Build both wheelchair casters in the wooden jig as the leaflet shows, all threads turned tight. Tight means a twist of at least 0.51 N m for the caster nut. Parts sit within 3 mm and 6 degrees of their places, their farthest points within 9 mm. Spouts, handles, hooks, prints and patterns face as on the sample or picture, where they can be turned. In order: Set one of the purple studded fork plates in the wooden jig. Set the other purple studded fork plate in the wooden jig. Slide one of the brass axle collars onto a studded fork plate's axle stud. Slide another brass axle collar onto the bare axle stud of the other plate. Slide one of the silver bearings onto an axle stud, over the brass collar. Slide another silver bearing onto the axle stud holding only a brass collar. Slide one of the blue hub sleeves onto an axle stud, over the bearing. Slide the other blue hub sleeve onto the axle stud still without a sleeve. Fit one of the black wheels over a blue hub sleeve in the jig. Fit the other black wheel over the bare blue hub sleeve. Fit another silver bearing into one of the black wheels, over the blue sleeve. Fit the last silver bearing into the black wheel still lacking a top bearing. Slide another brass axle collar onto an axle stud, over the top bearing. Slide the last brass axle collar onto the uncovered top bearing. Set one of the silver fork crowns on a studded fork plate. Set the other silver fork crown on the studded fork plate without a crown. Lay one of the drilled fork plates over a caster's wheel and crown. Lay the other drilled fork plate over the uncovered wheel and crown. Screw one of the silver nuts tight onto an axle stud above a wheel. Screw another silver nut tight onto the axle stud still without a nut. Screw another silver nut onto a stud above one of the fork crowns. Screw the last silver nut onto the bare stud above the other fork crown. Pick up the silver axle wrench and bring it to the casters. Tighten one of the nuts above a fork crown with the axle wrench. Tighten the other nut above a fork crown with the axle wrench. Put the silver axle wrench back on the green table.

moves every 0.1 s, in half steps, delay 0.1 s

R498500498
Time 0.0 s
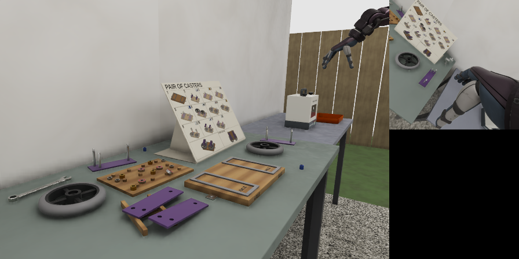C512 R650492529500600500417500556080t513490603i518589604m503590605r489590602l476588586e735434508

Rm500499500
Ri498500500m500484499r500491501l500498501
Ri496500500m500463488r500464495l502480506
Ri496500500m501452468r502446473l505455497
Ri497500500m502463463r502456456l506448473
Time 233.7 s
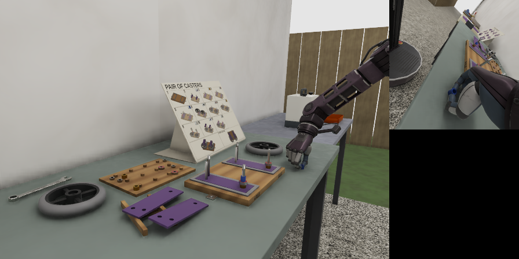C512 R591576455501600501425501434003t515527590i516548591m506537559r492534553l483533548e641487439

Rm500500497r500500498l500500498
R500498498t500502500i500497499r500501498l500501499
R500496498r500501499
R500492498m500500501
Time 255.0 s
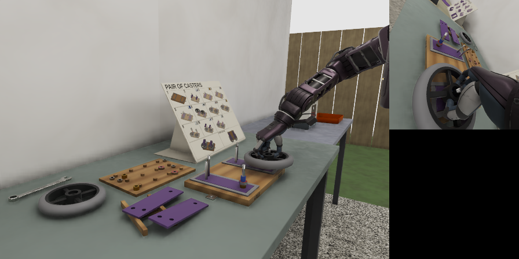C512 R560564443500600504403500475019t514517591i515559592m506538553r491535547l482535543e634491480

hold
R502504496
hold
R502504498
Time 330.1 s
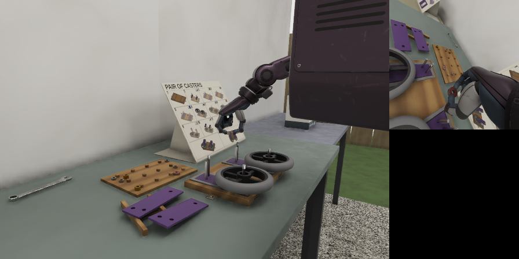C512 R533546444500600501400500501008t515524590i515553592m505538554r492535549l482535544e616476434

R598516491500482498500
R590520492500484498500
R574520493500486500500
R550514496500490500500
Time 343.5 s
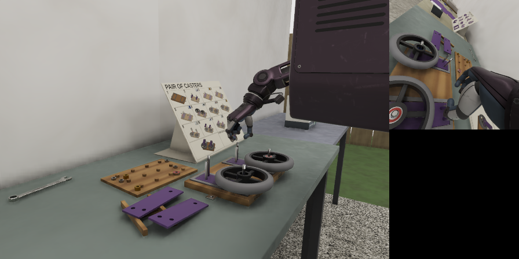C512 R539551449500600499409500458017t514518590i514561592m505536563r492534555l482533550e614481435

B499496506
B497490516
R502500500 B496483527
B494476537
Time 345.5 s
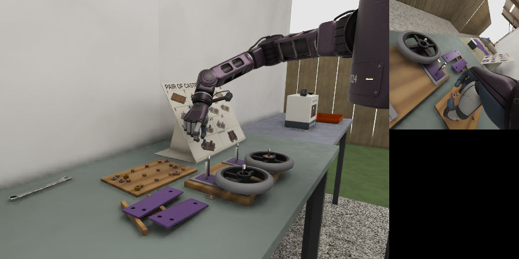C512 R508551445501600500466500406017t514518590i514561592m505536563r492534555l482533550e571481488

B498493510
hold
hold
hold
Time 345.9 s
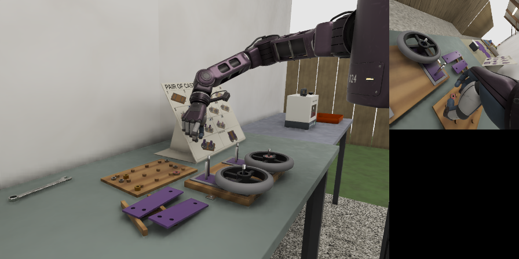C512 R507551444501600500468500405017t514518590i514561592m505536563r492534555l482533550e567481490

hold
R494506497500496500500
R485512491500494500500
R470522483500488500500
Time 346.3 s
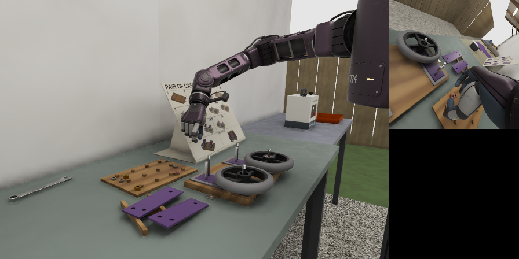C512 R506552444501600500470500405017t514518590i514561592m505536563r492534555l482533550e567481489

R460532478500482502500
R449542472500478502500
R445544473502476500500
R452538474502478500500
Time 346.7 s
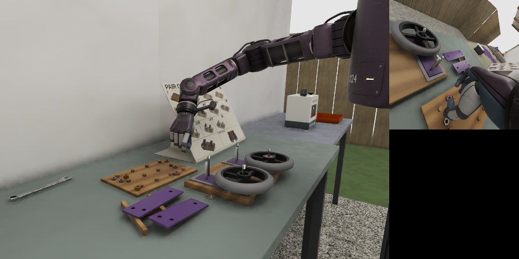C512 R497559440500600500483500402017t514518590i514561592m505536563r492534555l482533550e557486483

R462530477500484502500
R479518486500490502500
hold
hold
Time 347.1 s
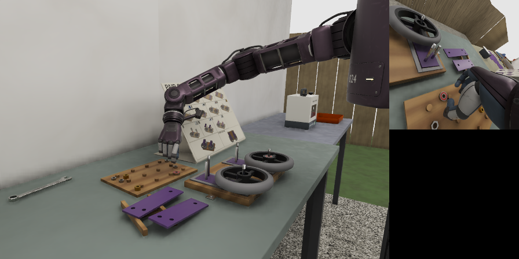C512 R490565436500600500493500400017t514518590i514561592m505536563r492534555l482533550e547493473

hold
hold
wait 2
R504496498
hold
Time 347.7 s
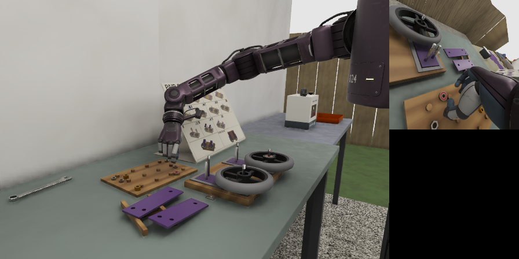C512 R490565436500600500493500400017t514518590i514561592m505536563r492534555l482533550e547493473

R502498498
hold
hold
R502504498
R502510496
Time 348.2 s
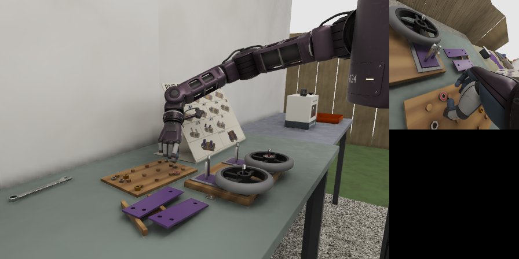C512 R490564436500600500493500400017t514518590i514561592m505536563r492534555l482533550e547493473

R503522494
R503532494500502500500e495514490
R502538496
R502534498
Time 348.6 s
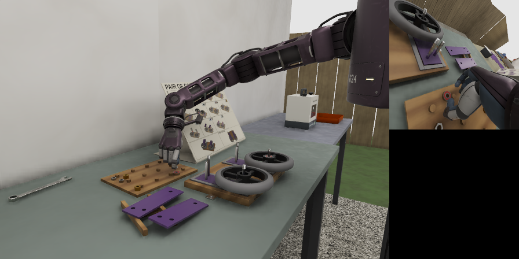C512 R490570436500600500493500400017t514518590i514561592m505536563r492534555l482533550e546495472

R502526498
R502516498
R502508498
R502502498
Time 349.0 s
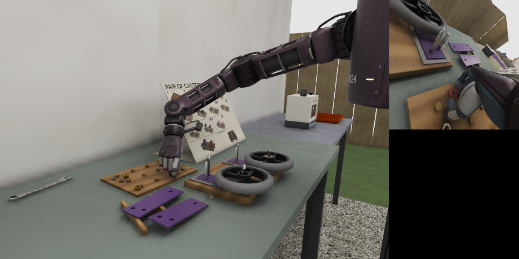C512 R490575435500600500492500400017t514518590i514561592m505536563r492534555l482533550e546498469

hold
hold
Rt501505500i501495500
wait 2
Ri500496500
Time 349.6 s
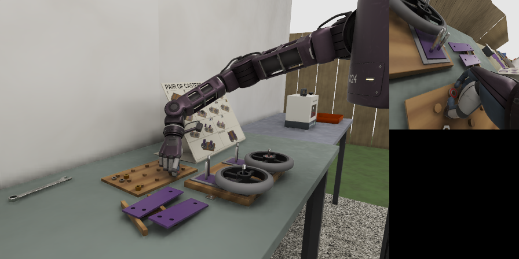C512 R490575435500600500492500400013t514521590i514557591m505536563r492534555l482533550e546499469

Rt500501500i500496501
Rt499498500i500496501
Rt500499500i500499500
Rt500503498i500498498m500500498r500500498l500500498
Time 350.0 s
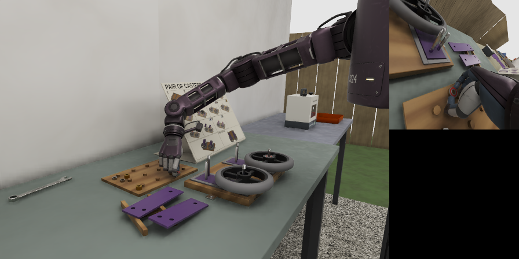C512 R490575435500600500493500400010t514522591i515554592m505536563r492534555l482533550e546499469

Rm500500497
Rt501505499i501497499r500500497l501500498
Rm500500497l501500498
Ri500496499m500500497r500500498
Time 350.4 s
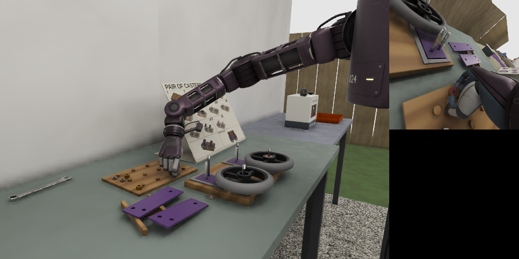C512 R490575436500600500492500400008t514524590i515553591m505536560r492534553l482533548e546499469

Ri500496499r500500498l500500498
Rt500504499m500500497r500500498l500500498
R502496498
R502494498m500500498r500500498l500501498
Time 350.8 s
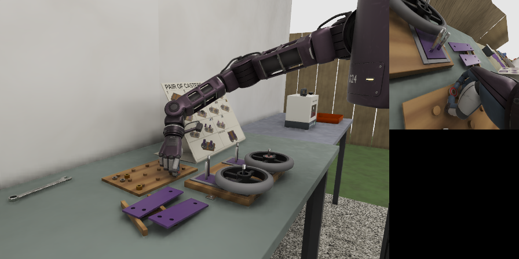C512 R490575435500600500493500400008t515524590i515553591m505536557r492534551l482533546e546499469

R502488498
R502480498
R506466495m500501499r499501499l500501499
R511454493
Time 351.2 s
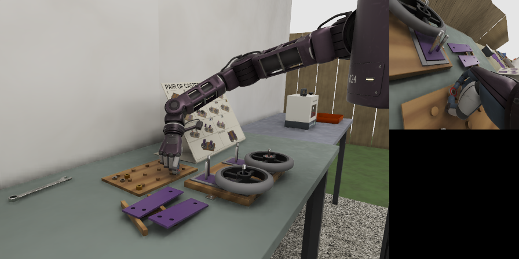C512 R490573435500600500493500400008t514524591i515553591m505536555r492534549l482534544e546497470

R521438486e517454531
R530426481e521446534
R536418475e525446534
R540420472e531450533
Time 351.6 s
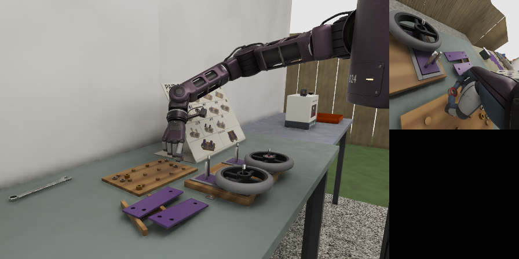C512 R495559433500600500492500400008t514524591i515553591m505537554r491535548l482535544e551486478

R549434465e533458531
R559452461e533468527
R570472452500502498500e526474522
R578488447e524480518
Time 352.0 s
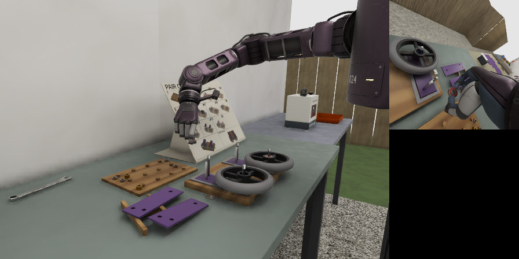C512 R504547427500600500492500400008t514524591i515553591m505537554r491535548l482535544e555480482

R581498444e519488514
R581502444e513490507
R581510444498502500500e504490502
R578516447e498496498
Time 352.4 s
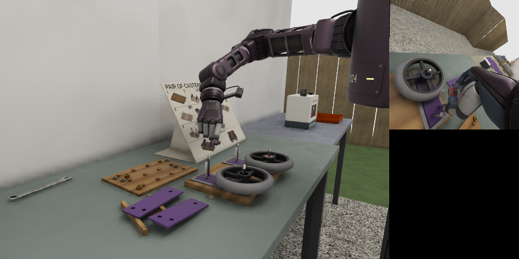C512 R520546416500600500491500400008t514524591i515553591m505537554r491535548l482535544e559476485

R566518454
R551518463
R530512477
hold
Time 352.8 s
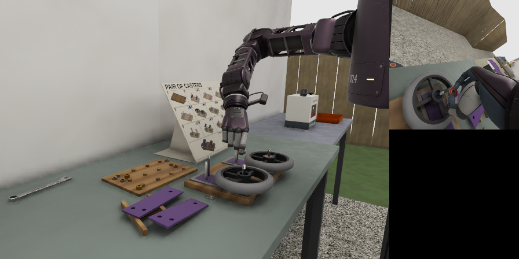C512 R533550407500600500490500400008t514524591i515553591m505537554r491535548l482535544e557476484

hold
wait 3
R500500498
hold
hold
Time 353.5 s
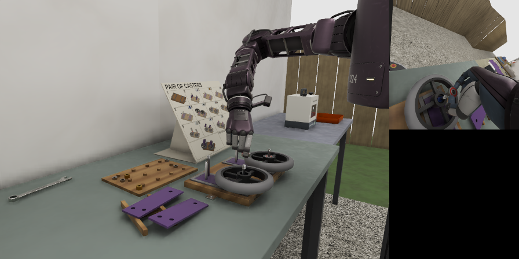C512 R535550406500600499490499400008t514524591i515553591m505537554r491535548l482535544e557477484

R500504498
R500510498
R500516498502500498500
R500520496
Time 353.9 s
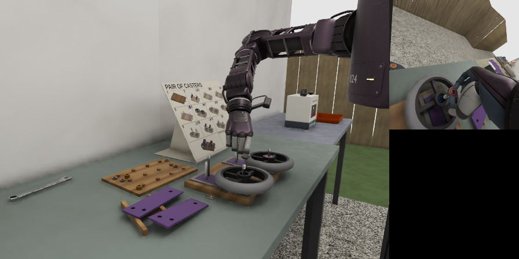C512 R535552406500600500490500400008t514524591i515553591m505537554r491535548l482535544e557477483

R500520496e498522496
R500520498500500498500e504526502
R500516500
R500510498
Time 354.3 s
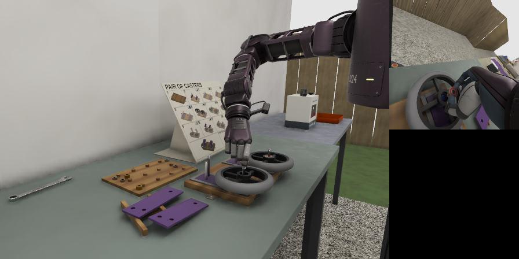C512 R534556406502600500490500400008t514524591i515553591m505537554r491535548l482535544e556481483

R502506496
R502506498
hold
hold
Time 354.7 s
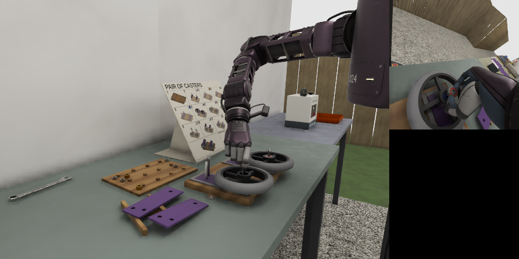C512 R534558406502600500490500400008t514524591i515553591m505537554r491535548l482535544e556482482

hold
R500508498
R502516498
R502522498
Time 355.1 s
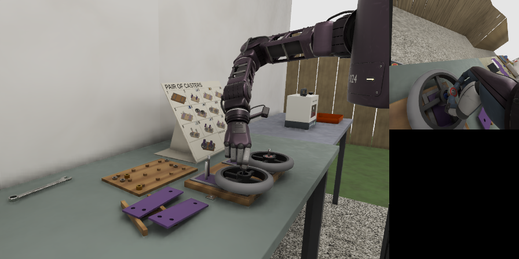C512 R534559406502600500490500400008t514524591i515553591m505537554r491535548l482535544e556483482

R502522498
R500516498
R498508498
hold
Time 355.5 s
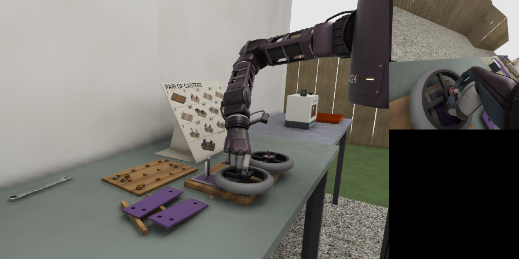C512 R534562406502600500490500400008t514524590i515553591m505537554r491535548l482535544e555485482

R500504496
hold
R502506496
R504506498
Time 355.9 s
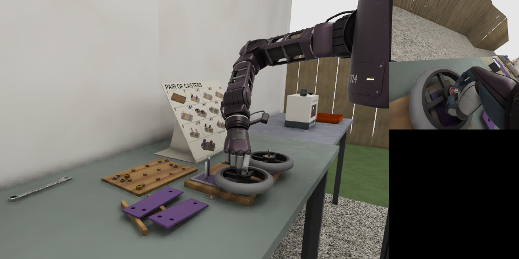C512 R534562406502600500490500400008t514524590i515552591m505537554r491535548l482535544e555485481

hold
R502506500
R500506500
Rt502503499r500501500
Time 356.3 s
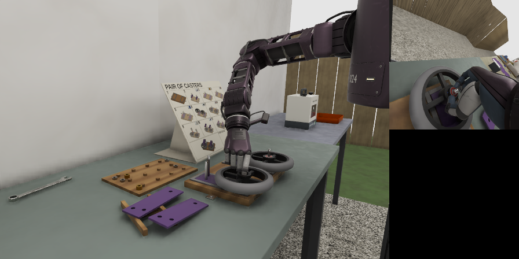C512 R534562406502600500490500400008t514524590i515553591m505537554r491535548l482535544e555485482

R498506498
R500506498
hold
R502506498
